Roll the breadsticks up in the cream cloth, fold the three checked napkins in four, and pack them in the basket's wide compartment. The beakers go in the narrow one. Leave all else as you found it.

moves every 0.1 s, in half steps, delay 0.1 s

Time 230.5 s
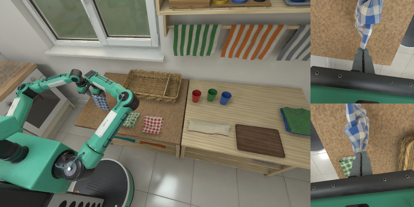C554 R375712429500600501525499597002e445653366 L344713437500600502475502403002e254670419

R505454515508500498500e493480497 L505454515507500496500
R503458514508500498500 L503458514507500496500
R503464512508500498500 L503464512508500498500
R502472510508500498500 L502472510
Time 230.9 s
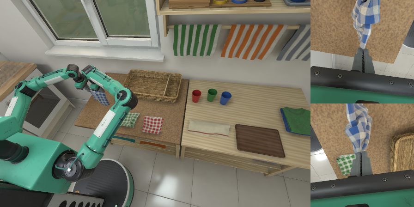C554 R376703432501600507525493597002e444649365 L345704441502600507475508404002e255665418

R502478508 L502480508504500499500
R501484506504500499500 L501486506504500499500
R500490502 L500490502
L500494500502500500500
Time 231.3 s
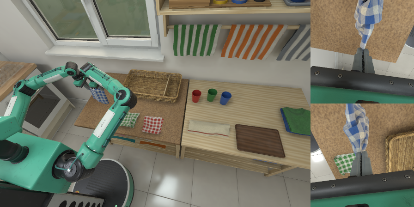C554 R377700434502599510525490596002e444647365 L346701442502600509475510404002e256663418

L500496498
hold
hold
hold
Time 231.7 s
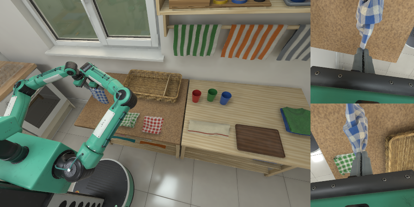C554 R377700434502599510525490596002e444647365 L346700442502599510475510404002e255663418

hold
hold
hold
hold
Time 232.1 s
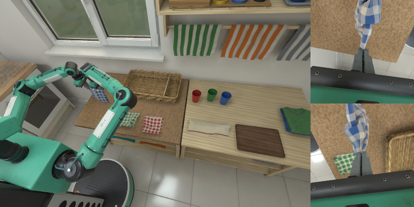C554 R377700434502599510525490596002e444647365 L346700442502599510475510404002e255663418

hold
hold
hold
hold
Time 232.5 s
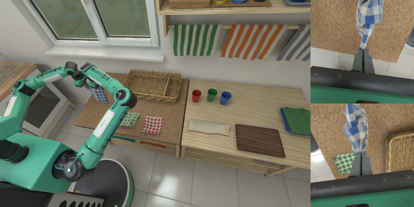C554 R377700434502599510525490596002e444647365 L346700442502599510475510404002e255663418

hold
hold
hold
hold
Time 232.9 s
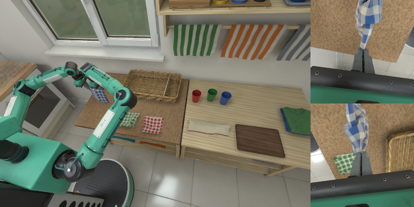C554 R377700434502599510525490596002e444647365 L346700442502599510475510404002e255663418

hold
hold
B502496500
B506485499
B510472499
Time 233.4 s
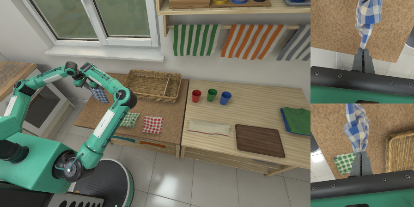C554 R377699434502599510525490596002e447647365 L347700442503599510475510404002e259663418

B515460499
B519452498
B520447498
B520445498
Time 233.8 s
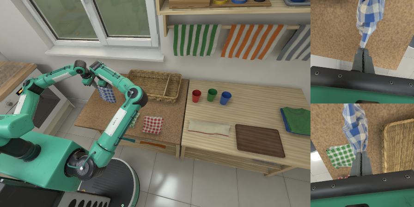C554 R399700436502599510526490596002e469647367 L368700445502599510474510404002e281663421

B520447498
B518452498
B515461498
B511472498
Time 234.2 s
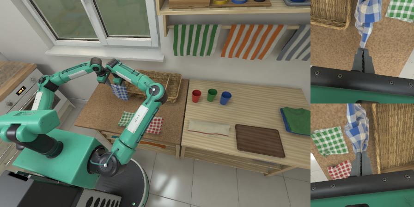C554 R424700438502599510526490596002e492647369 L393700447502599510474510404002e304663424

R491496498500500498500 B506485499
R491496498
hold
hold
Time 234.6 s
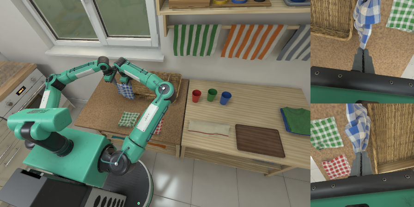C554 R430699439502600510526490596002e495647369 L399700447502599510474510404002e308663424

hold
hold
hold
hold
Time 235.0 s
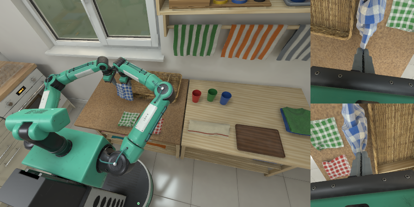C554 R430700439502600510526490596002e496647369 L399700447502599510473510404002e308663424

hold
hold
hold
hold
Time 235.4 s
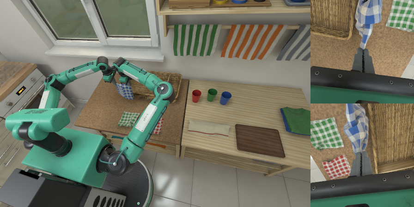C554 R430700439502600510526490596002e495647369 L399700447502599510474510404002e308663424

hold
hold
hold
hold
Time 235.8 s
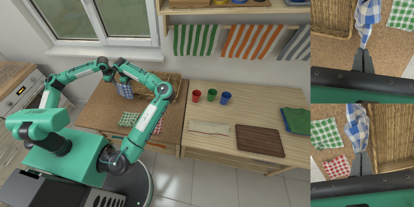C554 R430700439502600510526490596002e495647369 L399700447502599510474510404002e308663424

hold
hold
hold
hold
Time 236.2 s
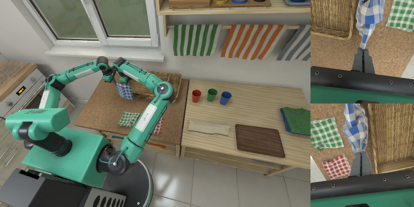C554 R430700439502600510526490596002e495647369 L399700447502599510474510404002e308663424

hold
hold
hold
hold
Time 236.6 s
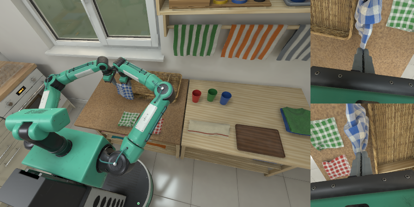C554 R430700439502600510526490596002e495647369 L399700447502599510474510404002e308663424

hold
hold
hold
hold
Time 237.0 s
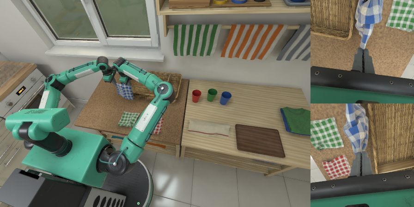C554 R430700439502600510526490596002e495647369 L399700447502599510474510404002e308663424

hold
hold
hold
hold
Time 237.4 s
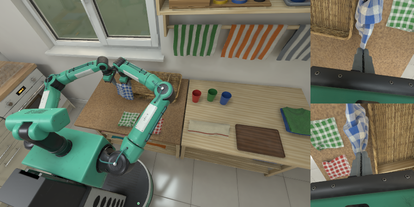C554 R430700439502600510526490596002e495647369 L399700447502599510474510404002e308663424

R500498502 L500498502
R504496509502500500500 L504496507502500500500
R508498519504500499500 L508498517504500499500
R512498526506500499500 L510498528504500499500
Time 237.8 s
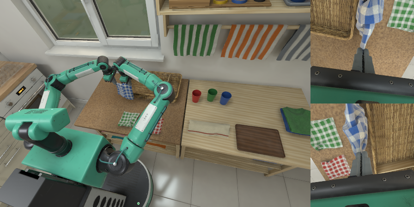C554 R431699441502599511526489596002e495648369 L400700450503599511474511404002e309663424

R516498537507500496500 L515498540506500499500
R519498549507500496500 L518500547510500498500
R520500557510500498500 L522500555512500497500
R524502562512500497500e479506517 L524500562511500496500
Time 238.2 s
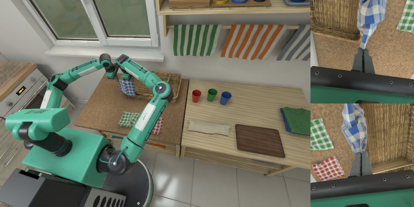C554 R435700452504599516526483595002e492649372 L404700461504599516474517405002e314663425

R524502564512500497500 L524500564511500496500
R524500564514500497500 L522502565514500497500e537500500
R524502562514500497500 L524502564514500497500e541500499
R524502562514500497500 L524502564514500497500e540500497
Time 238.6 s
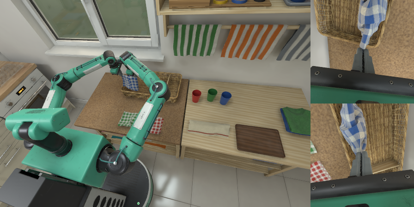C554 R440700467506597524525475593002e488651375 L409701475506597524474525407002e322663425

R524506564513500495500 L522506565514500497500
R522512565515500495500 L522510565515500495500
R522518565516500497500 L522516565515500495500
R522520565516500497500 L522522565516500497500
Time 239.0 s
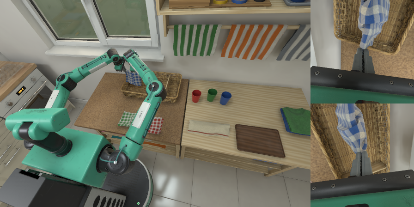C554 R445703482508594534524465590002e483655380 L414704490509594534475535410002e330665424

R522526563514500497500e462526524 L522526563514500497500
R521528561514500497500 L519528561514500497500
R518530555511500496500 L518530557514500497500
R515534550509500496500 L515536552512500497500
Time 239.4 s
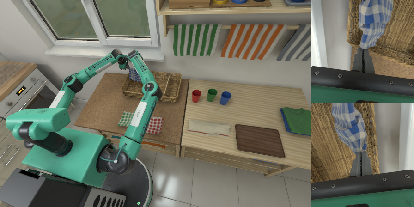C554 R450710496510590542523457587002e475661384 L419711505510590542476543413002e341670423

R513538542510500498500 L513538542507498496500
R511538534 L511538532505498497500
R507534523504500499500 L507534523504500499500
R503528516 L503528516
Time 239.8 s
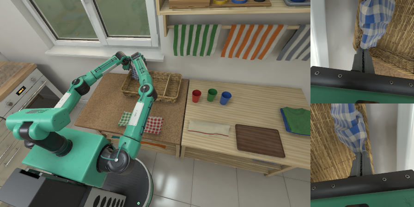C554 R453719505511588545523453585002e468669388 L422719513511588545477547415002e351675420

R502518510504502499500 L502520510504500499500
R500512502 L500510502
R499504496 L497504497
R496502493 L496502491498500500500
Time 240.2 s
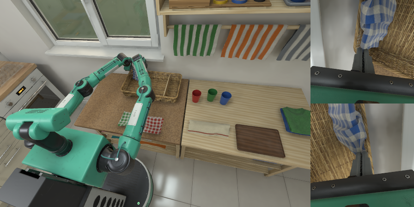C554 R453722506512588547524452584002e466671389 L422723515512588547477548415002e353677419

R497504488498498500500 L495504487
R496508482496500501500 L496510480498500500500
R493512477496500501500 L491514477496500501500
R492516473496500501500 L490518473494500501500e485506505
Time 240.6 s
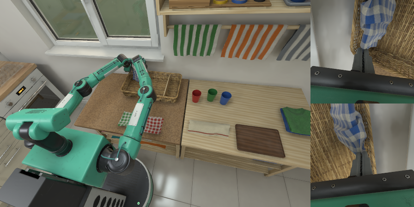C554 R452725504511589545523454586002e469671388 L421725512511589545476546414002e349678421

R491522469494500501500 L489520470494500501500e483506508
R492524465492500502500 L491522465492500502500e485512505
R491526465490500502500 L488528464490500502500e487518505
R491528465490500502500 L490526463490500502500e486512503
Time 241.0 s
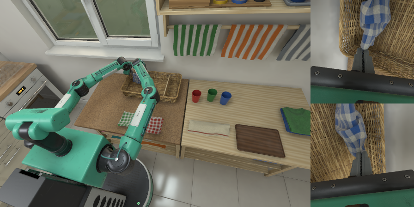C554 R451730497510591540524459588002e474672386 L420731505510591540476541412002e343680423

R488530464491500504500e506510501 L488528464490500502500
R490528463489500504500 L491526465490500502500
R491524465488500503500 L489526466488500503500
R489528466488500503500 L488528464488500503500
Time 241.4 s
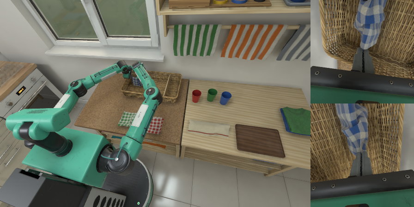C554 R448737489508594532525467591002e478673385 L417738498508594533475533409002e339682424

R491528465488500503500 L490528463486500503500
R490526463486500503500 L489526466486500503500
R491526465486500503500 L491526465486500503500
R491526465486500503500 L489528466486500503500
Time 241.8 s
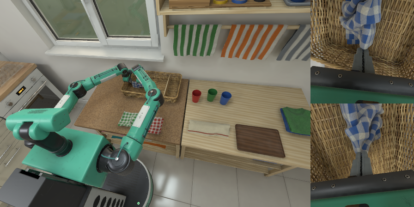C554 R446743482506597523526476594002e479676384 L415744490506597523475524406002e336685424

R490528463484500503500 L491526465484500503500
R490526463485500505500e495514503 L490526463485500505500e510512498
R489524466485500505500 L490526463485500505500e507516496
R491522465486500503500 L488522464486500503500
